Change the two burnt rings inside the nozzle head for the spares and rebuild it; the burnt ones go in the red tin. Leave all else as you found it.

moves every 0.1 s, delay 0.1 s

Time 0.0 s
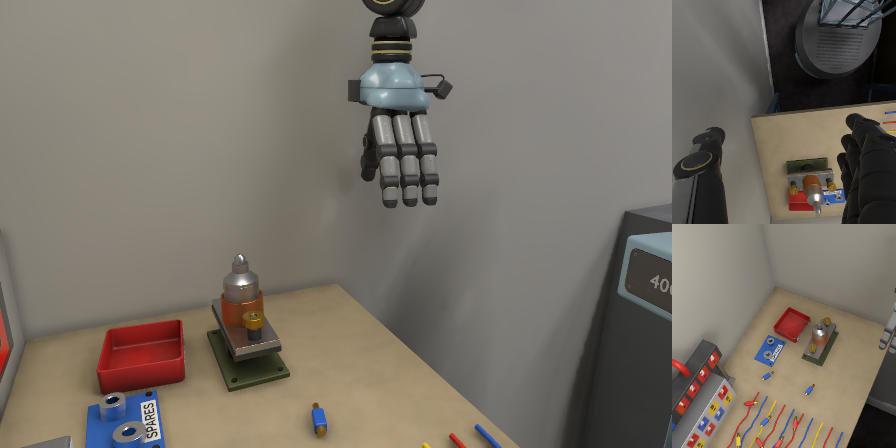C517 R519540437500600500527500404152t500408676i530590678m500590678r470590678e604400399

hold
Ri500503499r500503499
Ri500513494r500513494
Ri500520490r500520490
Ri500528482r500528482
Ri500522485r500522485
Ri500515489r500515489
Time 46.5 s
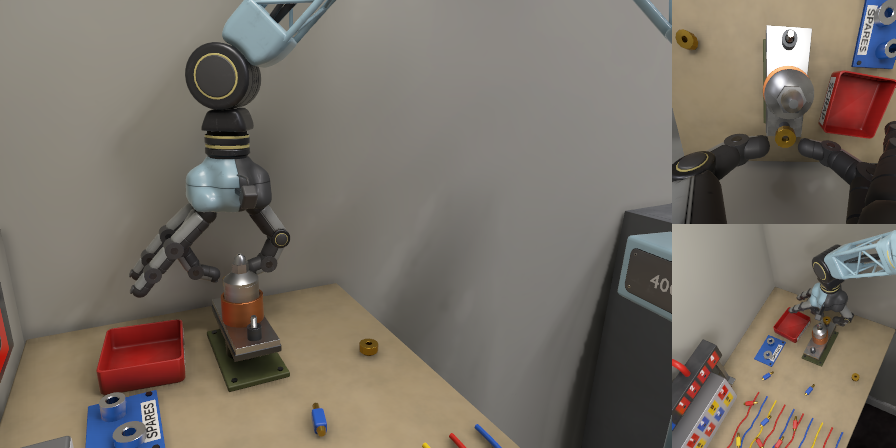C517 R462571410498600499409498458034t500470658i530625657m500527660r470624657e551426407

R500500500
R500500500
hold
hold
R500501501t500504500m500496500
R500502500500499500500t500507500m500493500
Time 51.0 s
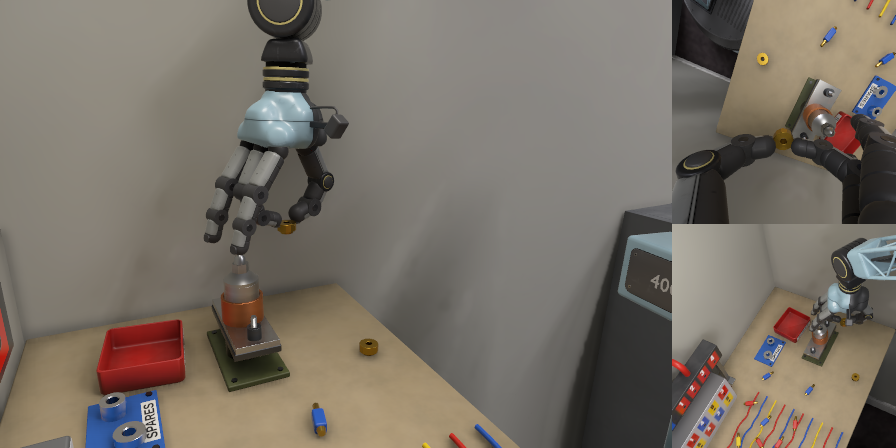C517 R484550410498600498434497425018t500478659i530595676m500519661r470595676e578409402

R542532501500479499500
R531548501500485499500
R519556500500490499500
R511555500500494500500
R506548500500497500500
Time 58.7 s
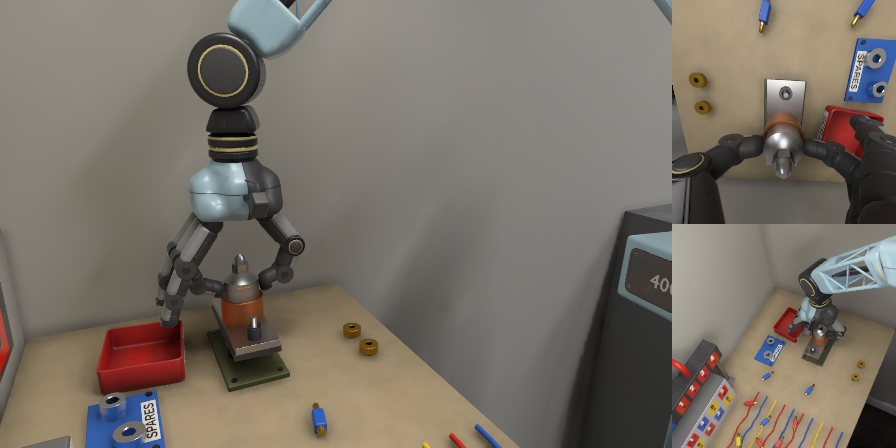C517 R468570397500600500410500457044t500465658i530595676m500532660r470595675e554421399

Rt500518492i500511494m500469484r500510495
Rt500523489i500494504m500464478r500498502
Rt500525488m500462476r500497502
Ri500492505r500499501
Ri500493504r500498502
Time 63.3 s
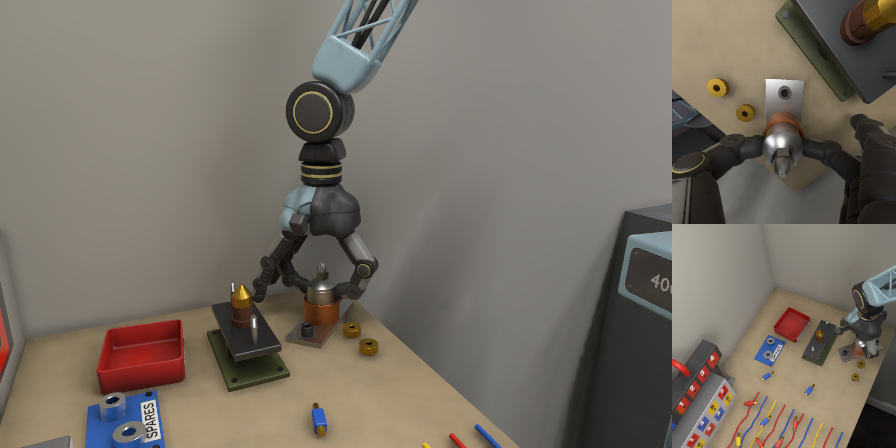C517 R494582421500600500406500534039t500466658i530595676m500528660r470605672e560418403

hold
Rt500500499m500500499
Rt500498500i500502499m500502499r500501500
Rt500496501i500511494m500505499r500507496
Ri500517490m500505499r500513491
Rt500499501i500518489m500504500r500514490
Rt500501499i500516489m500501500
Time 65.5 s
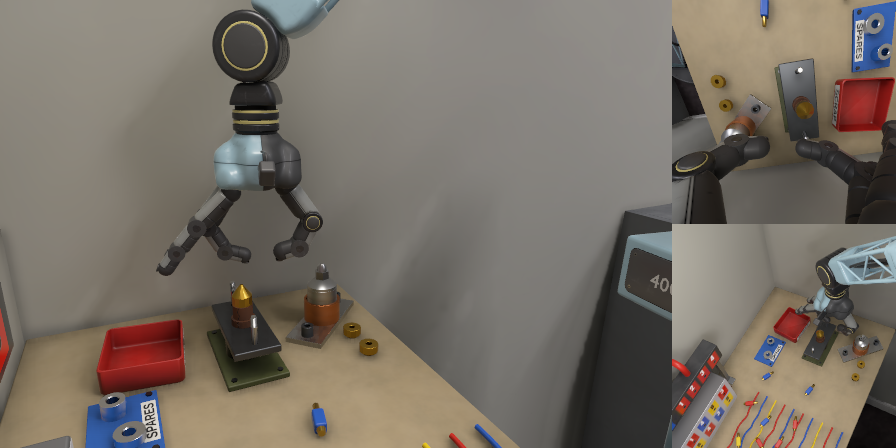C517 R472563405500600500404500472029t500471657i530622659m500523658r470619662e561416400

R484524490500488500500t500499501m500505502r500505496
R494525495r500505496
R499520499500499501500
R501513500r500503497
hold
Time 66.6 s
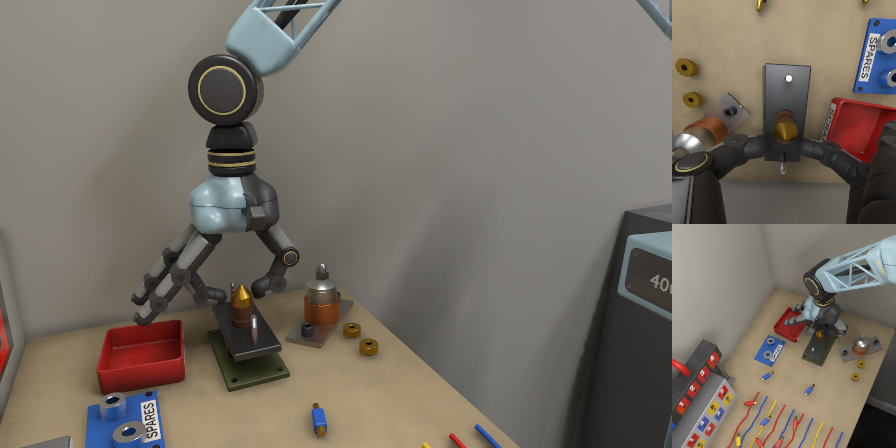C517 R466575401500600500410500457034t500470658i530624658m500527660r470624657e550425403

R514500498
R510500483
R512500476
R516501471
R497501475m500491497
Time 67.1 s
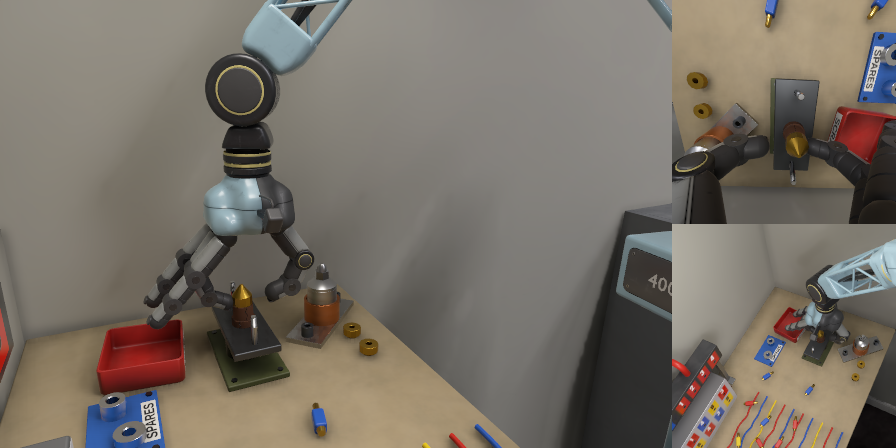C517 R472575397499600500409499458043t500470658i530624658m500536662r470624657e553422401

R472500482m500490497
R470501498500500499500m500496499
R483500514m500499500
R485498526m500501500
R482500527t500507498
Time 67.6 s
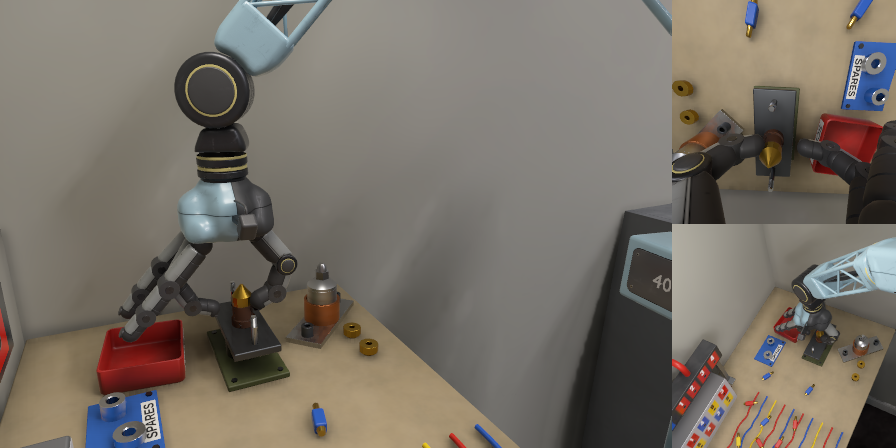C517 R465575394501600500409501458040t500463660i530624658m500526660r470624657e548425398

R503500522t500510497
R529500517t500508497
R531499504t500502499
R517499486t500499500e510492496
R512501476t500498501e506493492
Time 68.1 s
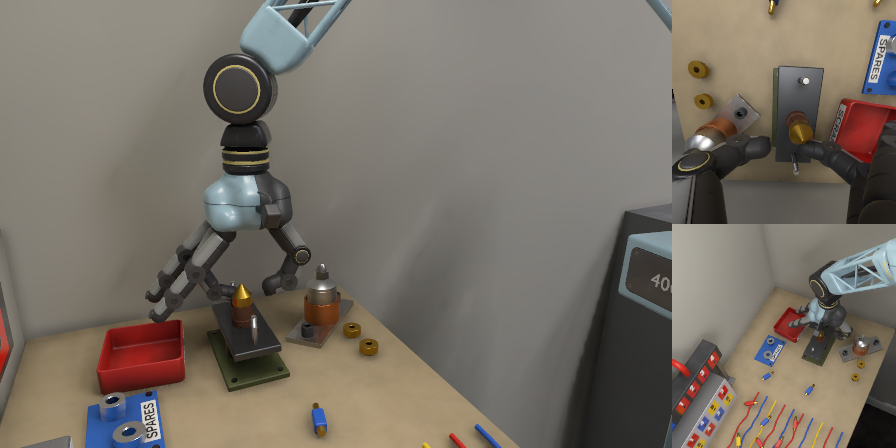C517 R470575402499600500409499458033t500472657i530624658m500529660r470624657e552423403

R516501474
R497500476m500491498
R472500482m500490498
R470501497m500496499
R483500514m500499500
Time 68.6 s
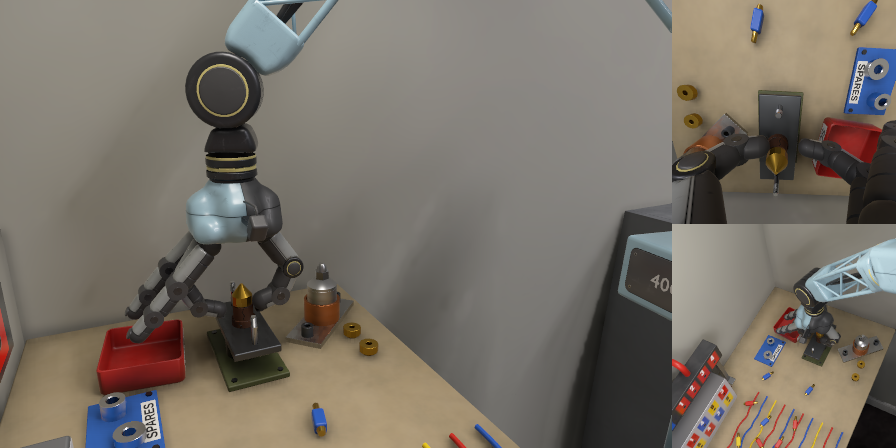C517 R467575391501600500410501457035t500469658i530624658m500527660r470624657e550423398

R484498525m500501500
R482500526t500507498
R503500521t500509497
R529500517t500508497
R531499504t500502499
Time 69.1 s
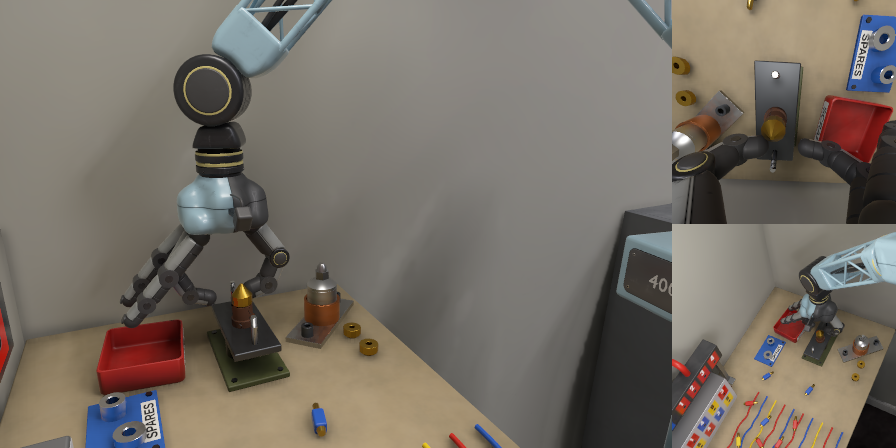C517 R465575401501600500410501457034t500470658i530624658m500527660r470624657e548426403

R517499486t500499500
R512501476
R516501473
R497500477m500491498
R472500482m500490497
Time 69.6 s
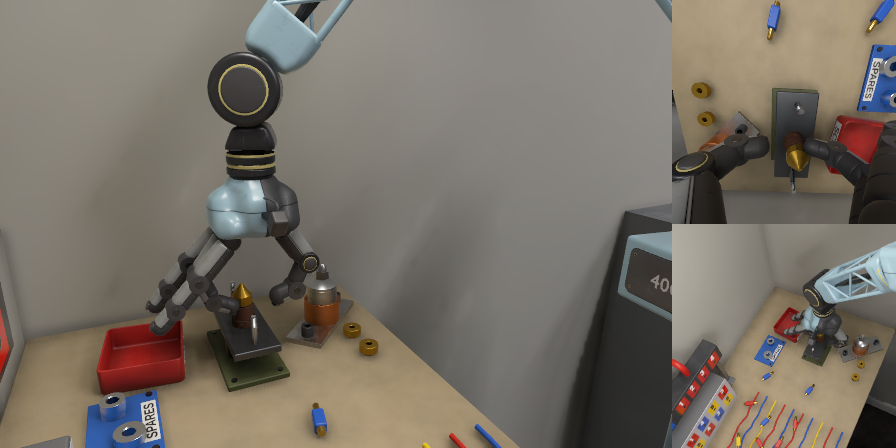C517 R474575394500600500410500457038t500470658i530624658m500532661r470624657e554421399

R469501498m500497499
R483500515
R485498526m500502501e496509516
R482501526t500507499
R503500521t500509498
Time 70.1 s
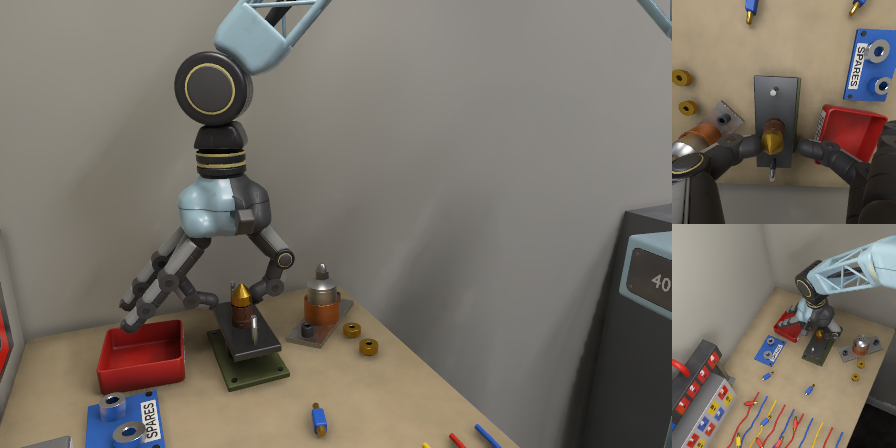C517 R463575398500600500409500458039t500464659i530624658m500527660r470624657e548425400

R529499516t500507498
R531499503t500502499
R517500486t500499500
R512501476
R516500473m500496499
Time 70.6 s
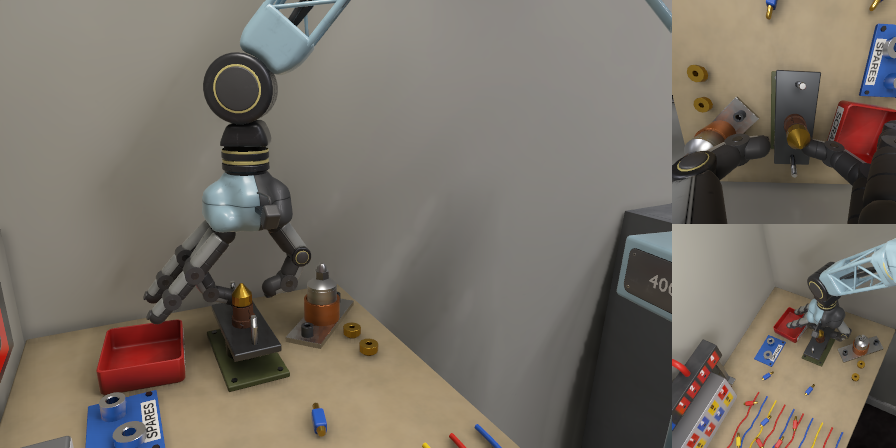C517 R471575400500600500409500458039t500471658i530624658m500533661r470624657e553422402

R497499477m500491498
R472500482m500490497
R469501498m500496499
R483500514m500499500
R485498526m500501500
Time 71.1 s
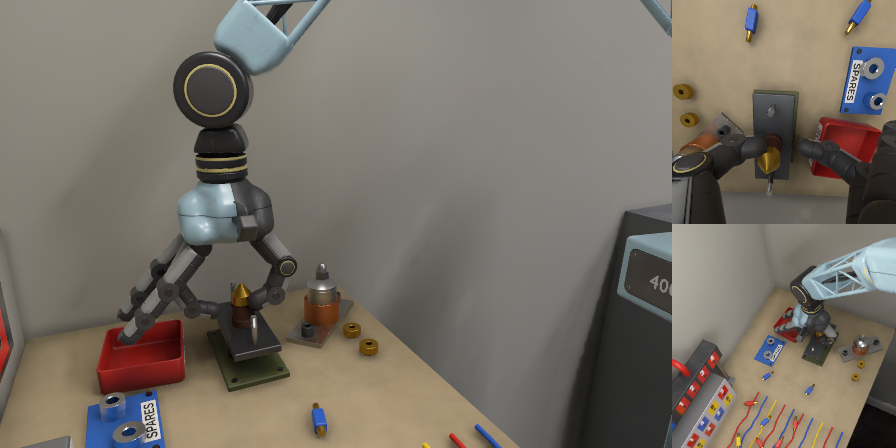C517 R466574391501600500409501458037t500466659i530624658m500526660r470624657e549424398

R482501526t500507498
R503501521t500509497
R529500517t500508497m500501500
R531498504t500502499
R517499486t500499500
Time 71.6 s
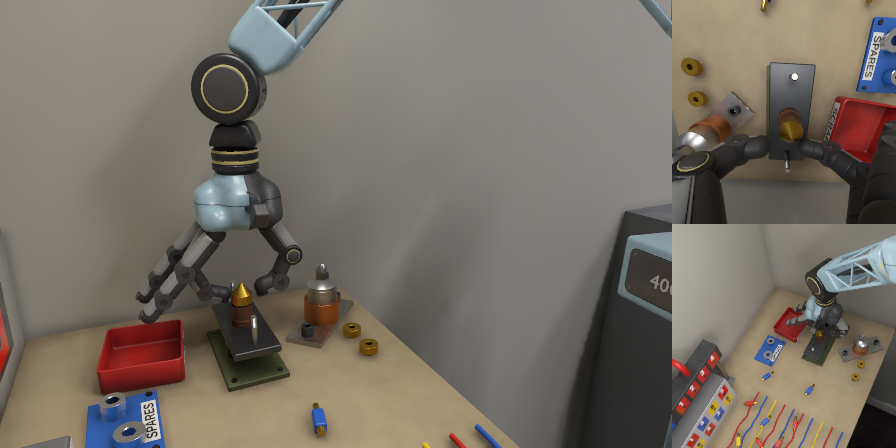C517 R469574403500600500410500457032t500472657i530624658m500527660r470624657e551424403

R512501476t500498501e506493492
R516501474
R497500478m500491498
R472500482m500490497
R469501496m500496499
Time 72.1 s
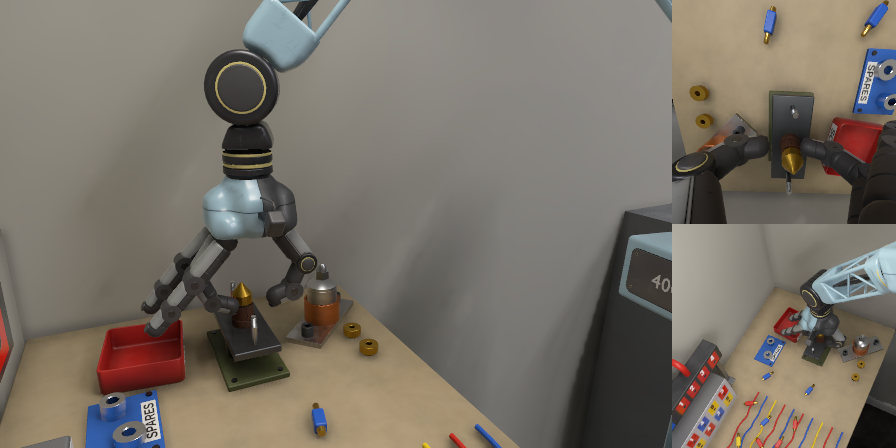C517 R471574392500600500409500457035t500470658i530624658m500529660r470624657e553421399

R483500514m500499500
R485498526m500501501
R479501525t500507498
R484500512t500509497
R495499503t500508497m500501500
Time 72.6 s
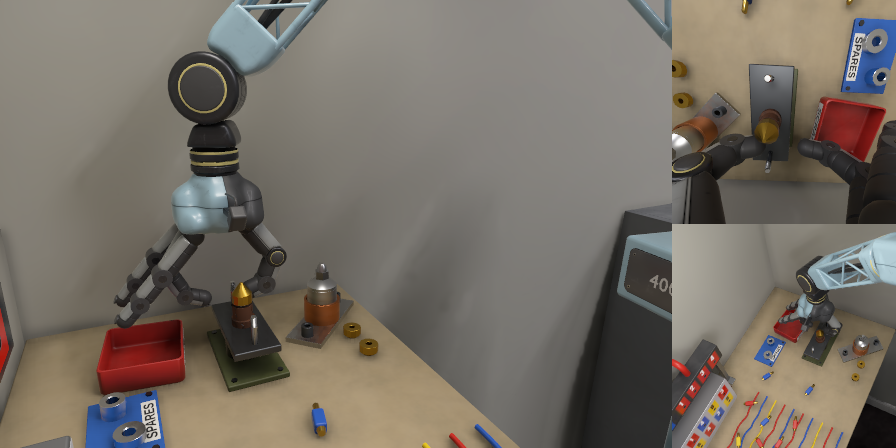C517 R460575399500600500409500458036t500467659i530624658m500527660r470624657e548427402

R500499501t500504499
hold
Rt500501500
hold
R510500504t500499500
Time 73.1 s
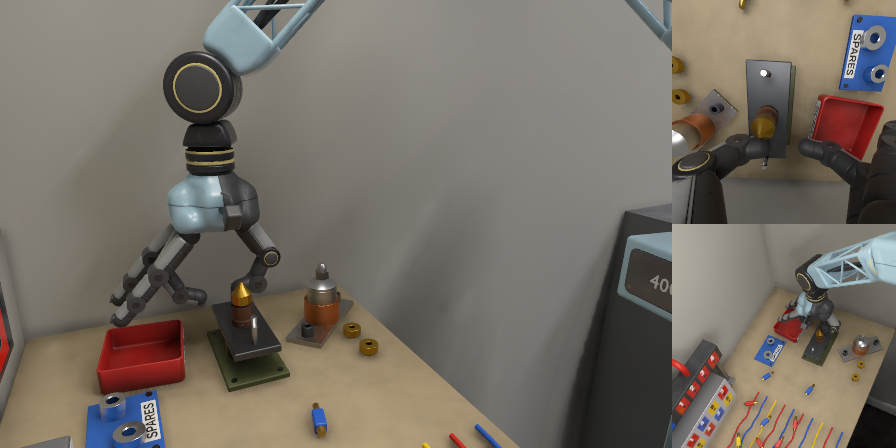C517 R460574399500600500410500457032t500472657i530624658m500528660r470624657e547427402

R529500512
R535499509500500501500t500498500
R524499493
R513500479
R516501474m500497499
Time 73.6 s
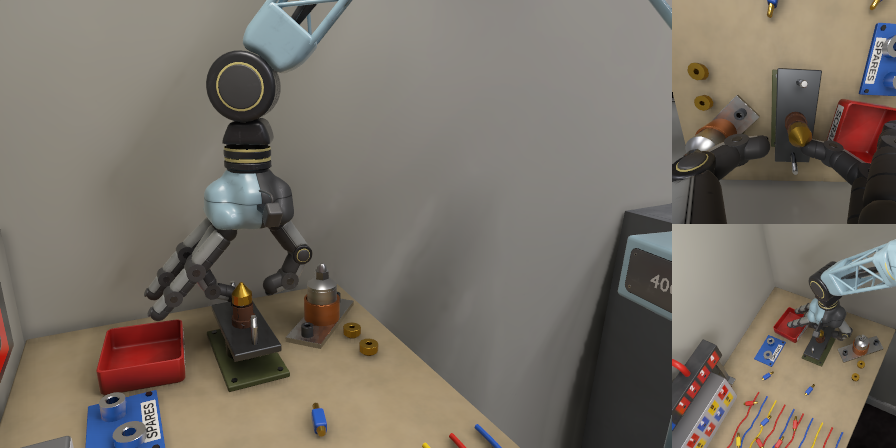C517 R470574401498600500409499458038t500471657i530624658m500532661r470624657e554422402

R508500476m500492498
R482500479m500489497
R467501489
R476501506t500500501m500499500
R487499521
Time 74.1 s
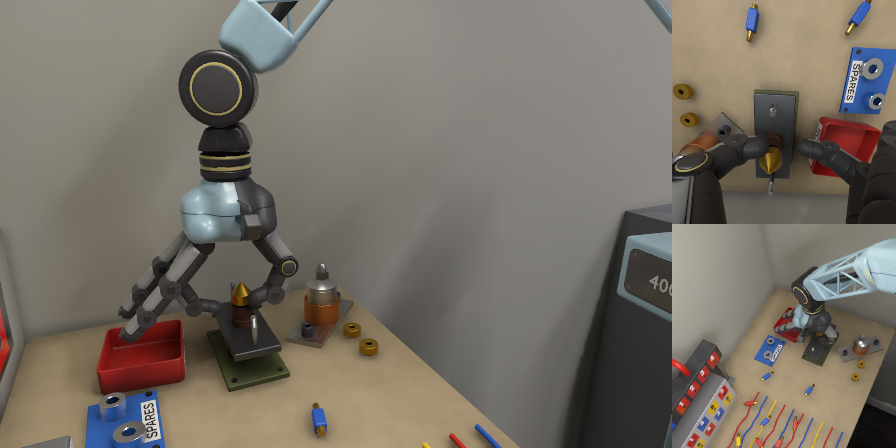C517 R466574391500600500410500457034t500468657i530624658m500526659r470624657e550423397

R481500527m500502501e494511518
R490501524t500508498e499507518
R517500520t500509497m500501500e513494512
R533499510
R524499494t500501500
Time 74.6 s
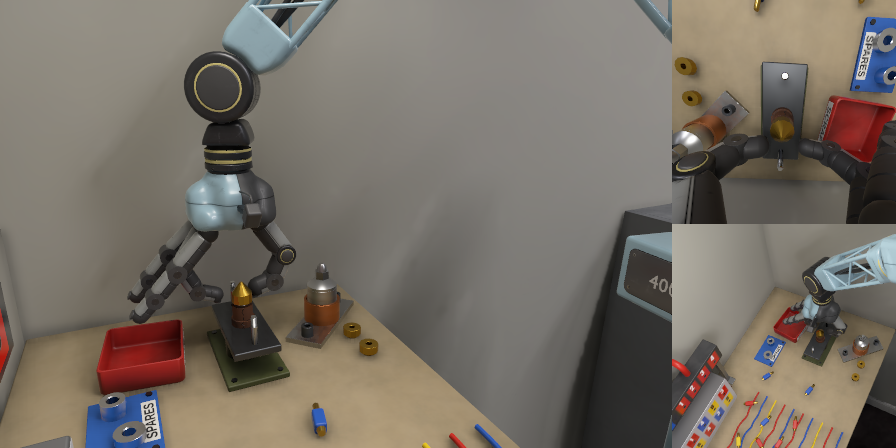C517 R467574402500600500410500457033t500471658i530624658m500527660r470624657e550425404

R513501480t500499500
R516501475
R508501476t500499500m500493499
R482500479m500490497
R468500489
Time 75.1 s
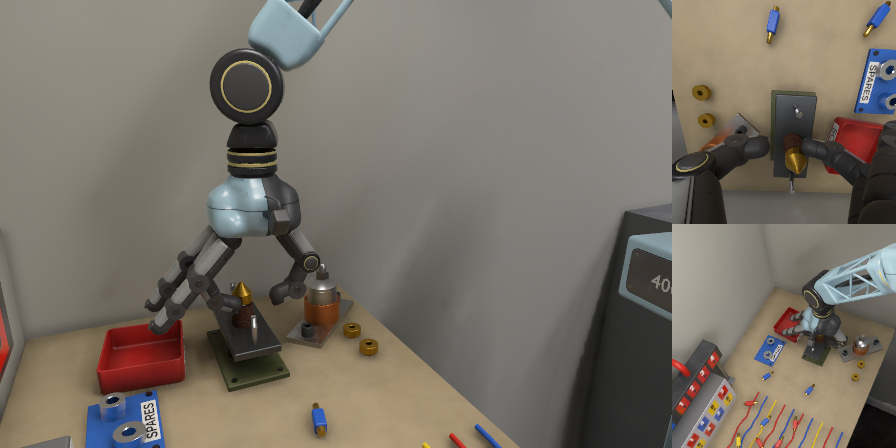C517 R473574393499600500410499457036t500471658i530624658m500529661r470624657e554421399

R477501506m500499500
R487499520
R481500526m500501501
R490501524t500508498
R517500520t500509497m500501500
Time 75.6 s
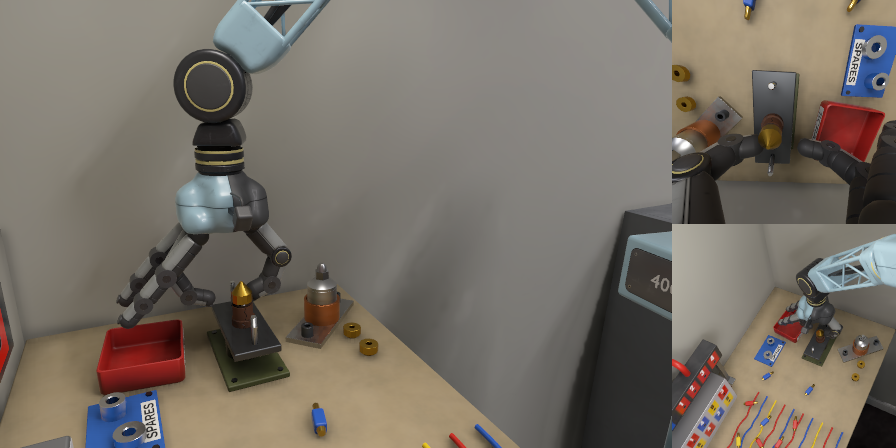C517 R462574399499600500409500458039t500465659i530624658m500527660r470624657e549425401

R533499511
R524499494t500501500
R513501480
R516501474
R508500476t500499500m500493498
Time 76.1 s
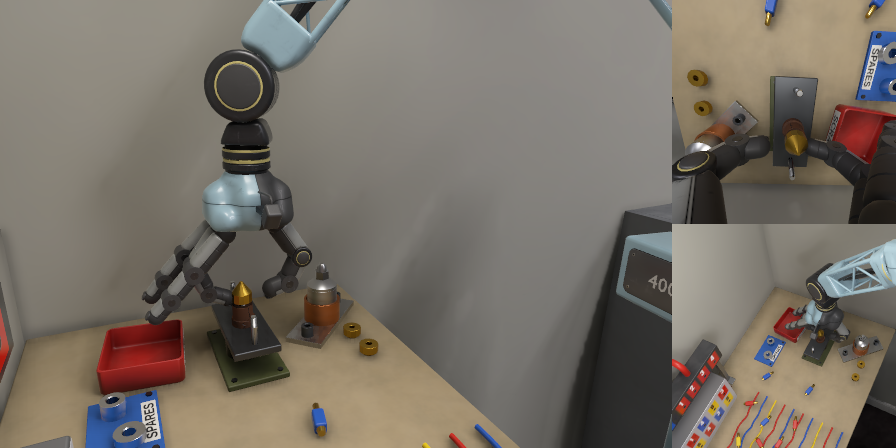C517 R471574398499600500409499458041t500471658i530624658m500535662r470624657e554421401

R482500479m500490497
R468500489m500493498
R477501506m500499500
R487499521e494509515
R481500527
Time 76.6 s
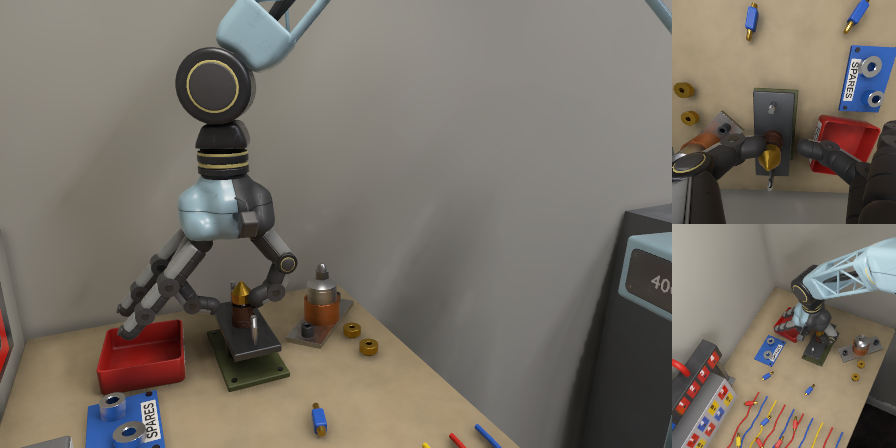C517 R466573392500600500409500458038t500465659i530624658m500526659r470624657e550424398

R490501524t500508498
R518500520t500509497
R533498511t500505498
R524499494t500501500
R513501479t500499500
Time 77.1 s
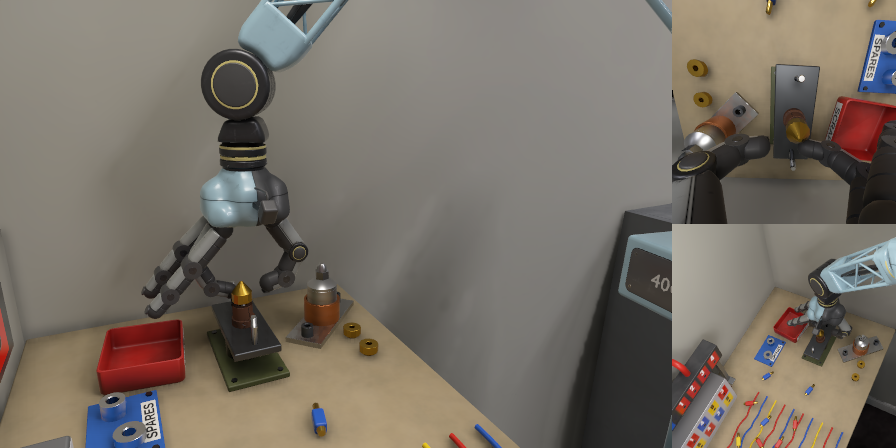C517 R470573403499600500410499457033t500472657i530624658m500528660r470624657e553423404

R516502474
R511500478t500499500m500493498
R489500485m500491497
R474501494m500494498
R476501506m500499500
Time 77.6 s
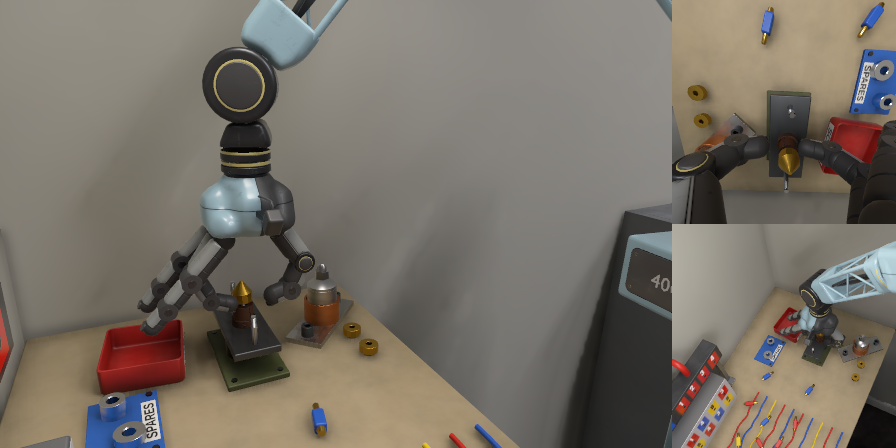C517 R470574392499600500410499457034t500470657i530624658m500527659r470624657e554421398

R482499515
R480498519
R489501516m500501501
R510501514t500506498
R521497510
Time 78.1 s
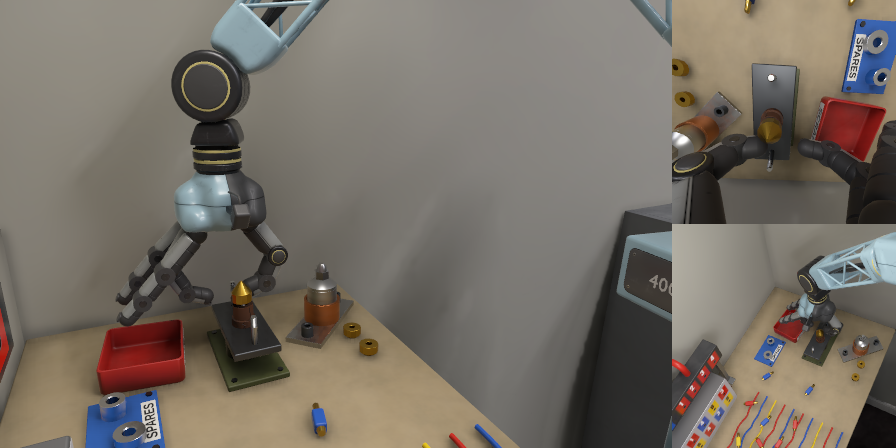C517 R463574400500600500410500457035t500469658i530624658m500527660r470624657e549426402

R514493503500500501500t500501500
R503492493499500501500
R500492485499500501500
R500493485
R500496491500500501500
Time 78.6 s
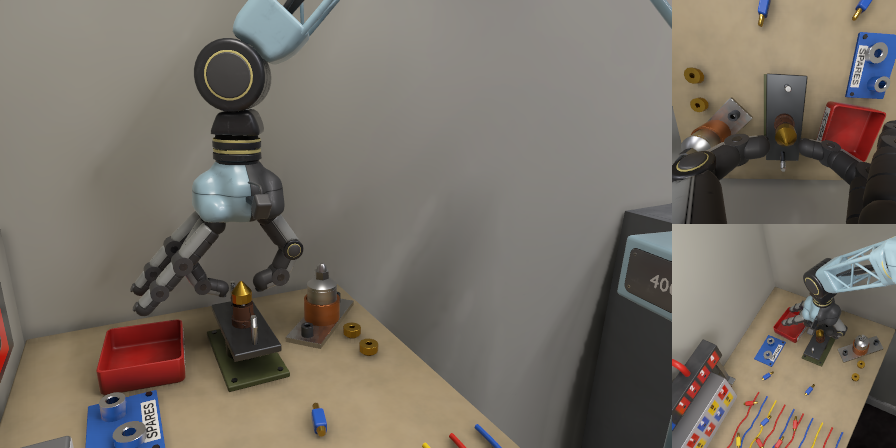C517 R467570398498600499410498457033t500471658i530624658m500527660r470624657e554422402

hold
hold
hold
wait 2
R500501501
hold
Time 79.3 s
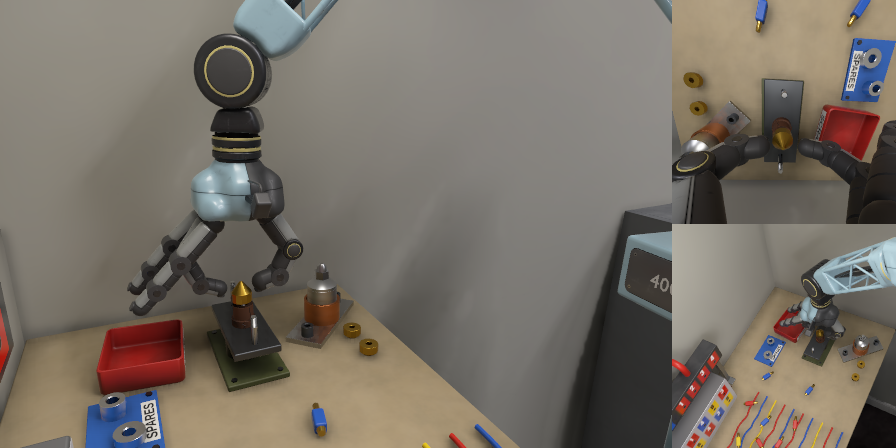C517 R467570397497600499410497457033t500471658i530624658m500527660r470624657e554421400

hold
hold
R501501500t500501500m500498500
Rt500505500m500494500
R501501500500500499500t500508500m500491500
Rt500511500m500489500
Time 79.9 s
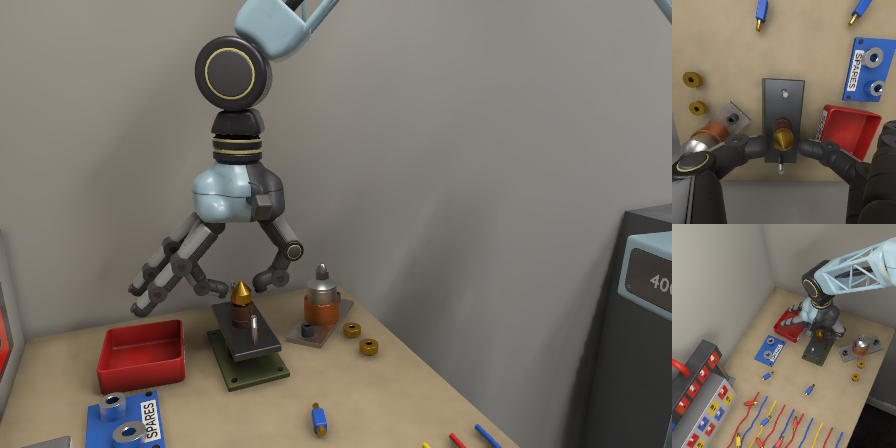C517 R468570397497600499410497457031t500472658i530624658m500526660r470624657e554421401

Rt500509500m500495500
Rt500498499m500497498
Rt500498498i500499501m500494496r500496503
Rt500501498i500497502m500491496r500494505
Ri500497503m500494498r500494505
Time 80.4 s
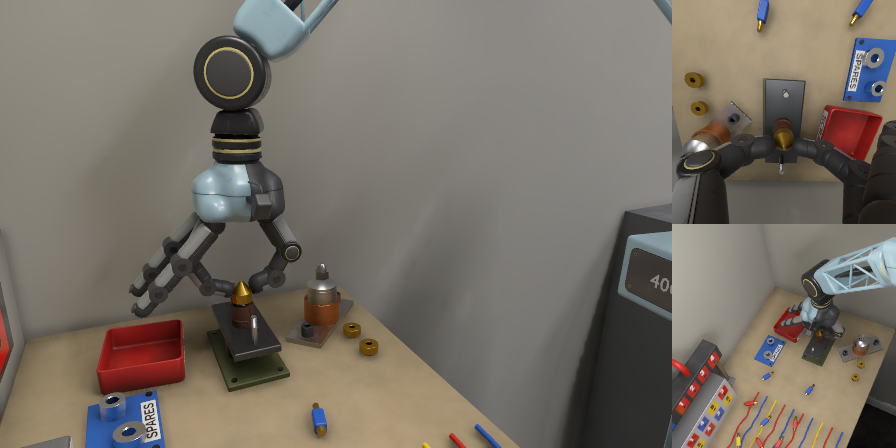C517 R468570397498600499410498457020t500476658i530624658m500519660r470624658e554421401

Rt500503499i500497502r500495504
Ri500495504m500494498r500496503
Ri500496503r500497503
R500499500i500495504r500497502
hold
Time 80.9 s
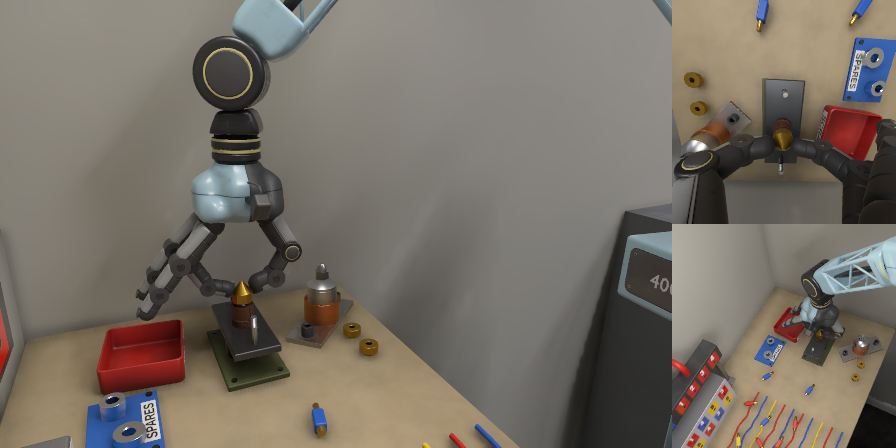C517 R468570397498600499410498457019t500477658i530618663m500518660r470617664e554421401

Rt500504498i500496503m500492497r500499501
Rt500505498i500497502r500498501
Ri500497502m500491496r500497502
Rt500506497i500497502m500490495r500498501
Rt500507497i500497502m500489495r500497502
Ri500496502m500488494r500496502
hold
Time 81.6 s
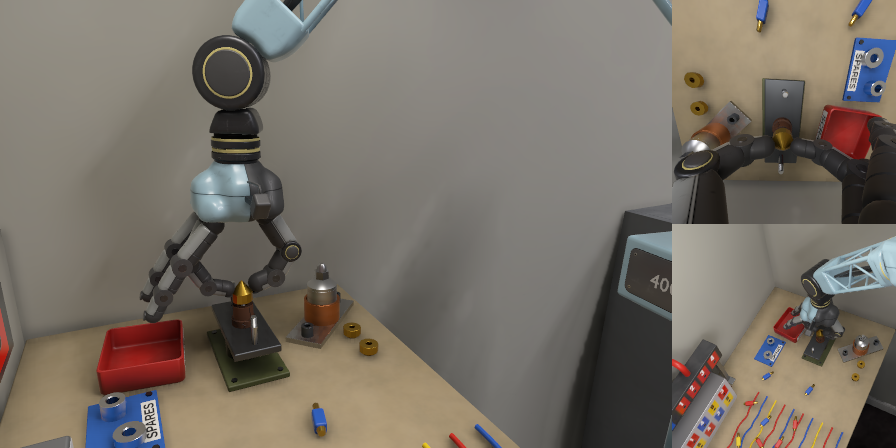C517 R468570397498600499410498457018t500477658i530611667m500518661r470612667e554421400

Rt500508496i500496502m500486493r500496503
hold
Rt500509495i500497502m500485492r500496502
Ri500496502m500484492r500496502
R501499500
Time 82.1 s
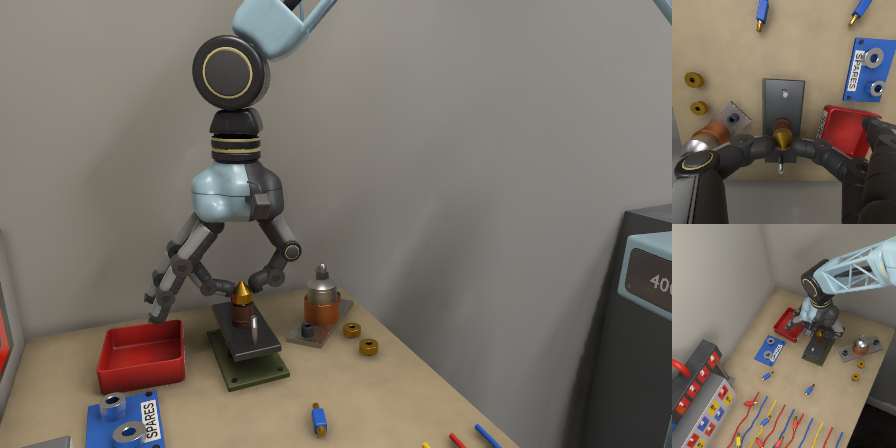C517 R468570397498600499410498457018t500477658i530606670m500518661r470605671e554421400

R501498500500500501500t500510495i500496502m500483491r500497502
R501497500t500511494i500497502m500482490r500496502
R501497500i500496502m500481489r500496502
R500497500i500496502r500496502
R500496500
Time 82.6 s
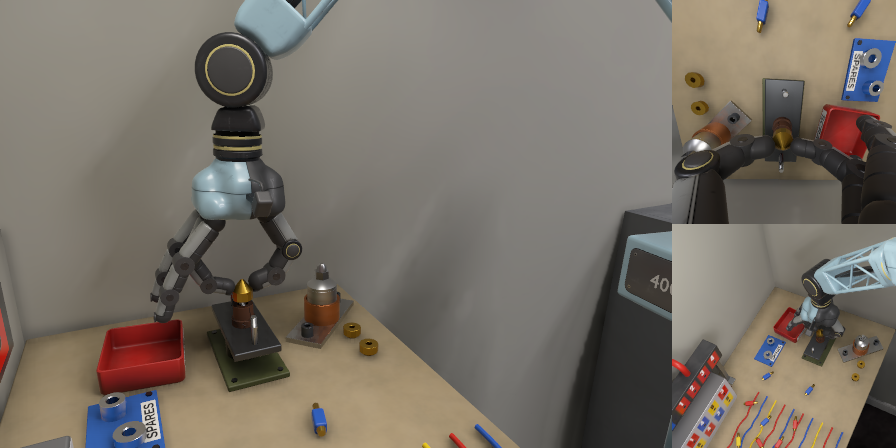C517 R468569397497600499410497457018t500477658i530600673m500518661r470600673e555420400

R500491499t500512493i500496502m500479488r500496502
R503486496
R509484483
R517487469i500498501r500498501e514487487
R522500457e510490484
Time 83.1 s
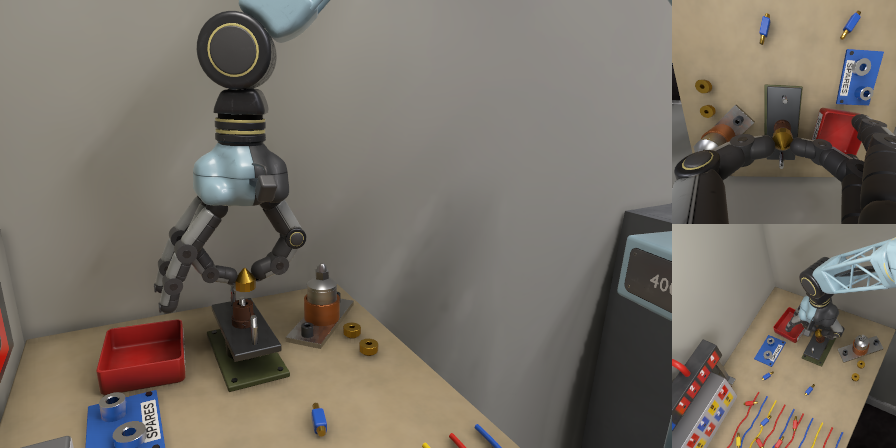C517 R470564392497600499410497457018t500477658i530596675m500518661r470596675e558417398

R524515455e501495482
R519532464
R513543476
R507545488
R503539495
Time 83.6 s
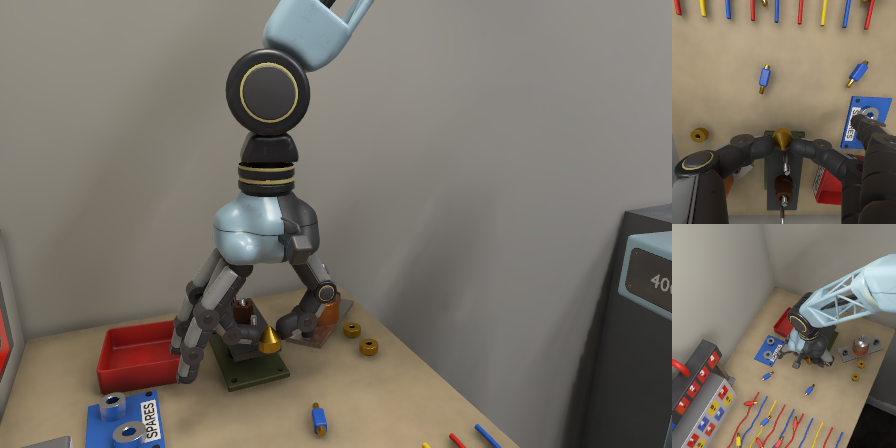C517 R480577374497600499410497457018t500477658i530595676m500518661r470595676e556417390

R501529498
R500522500t500510495m500484491
R499514501t500503499m500494498
R500508500t500499500m500500501
R500503500m500501500
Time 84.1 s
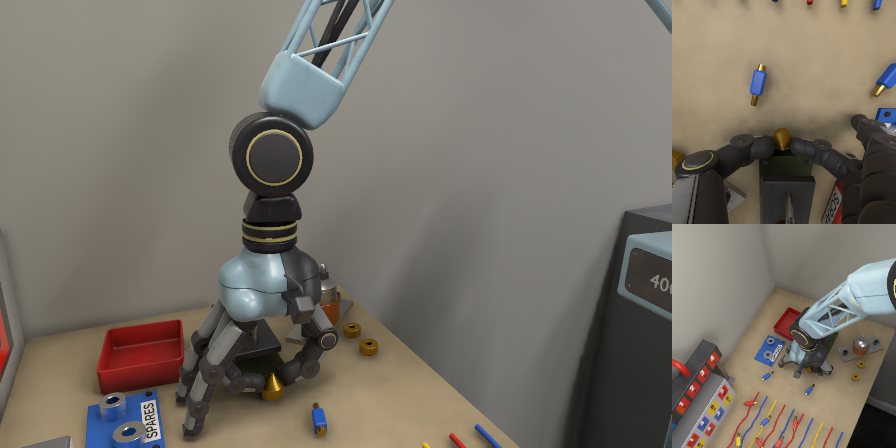C517 R480590374497600499410497457018t500477659i530595676m500518661r470595676e546424390

Rt500499500m500502500
Rt500498500
Rt500496500m500504500
Rm500504500
Rt500498500
hold
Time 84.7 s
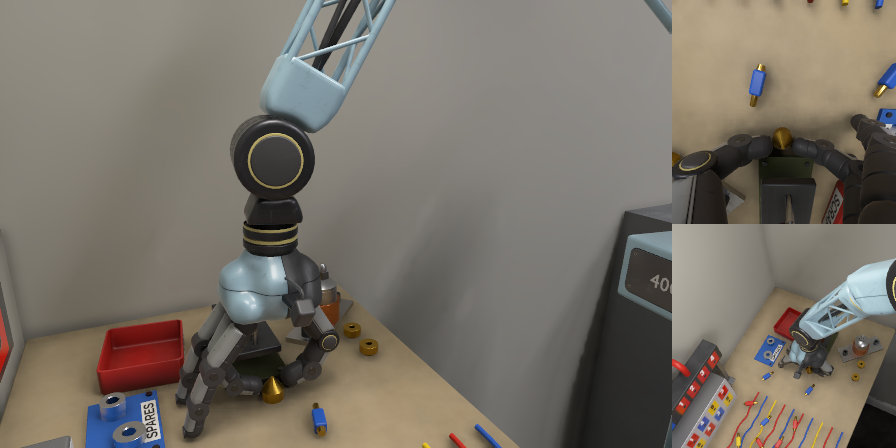C517 R480591374497600499410497457025t500474658i530595676m500521661r470595676e546425390

R500495500500500499500
R500487500t500501500m500499500
R498472504t500499500i500510495m500502499r500510495
R495456509t500500499i500516491r500519489
R488452522i500517490m500502499r500520488
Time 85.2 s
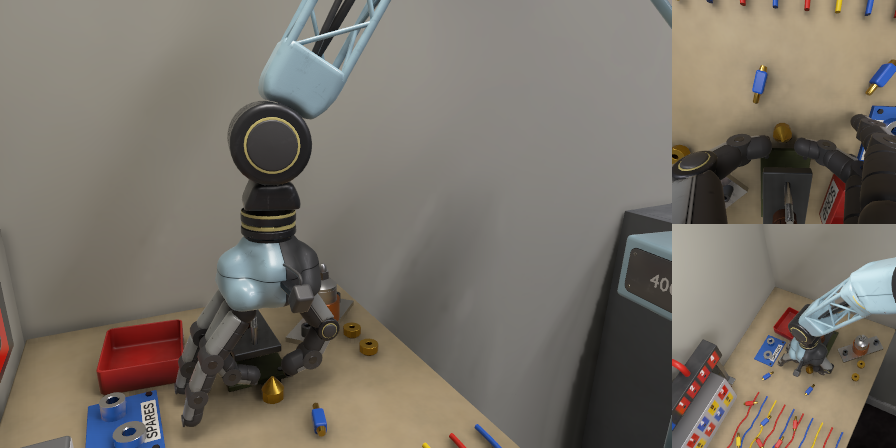C517 R480585374498600499410497457026t500473658i530596675m500523661r470597675e549422390

R481460537t500501500i500516490r500518488
R476475545500500499500i500512492r500512491
R477489544i500510493r500508493
R483505532i500507494m500499500
R490518519r500503497
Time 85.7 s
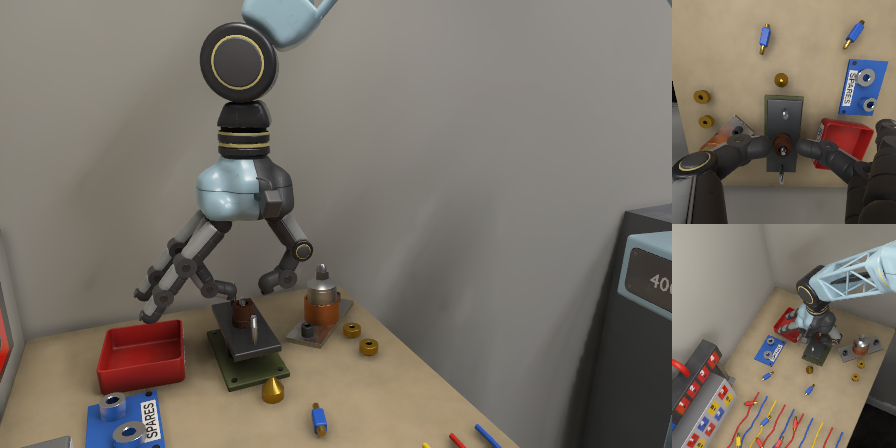C517 R470568392498600499410498457028t500474658i530620661m500525660r470621660e557418398

R496521508i500502498
R499516502e492508506
R500508500t500504500m500496500
R500504500t500505500m500495500
R500501500m500495500
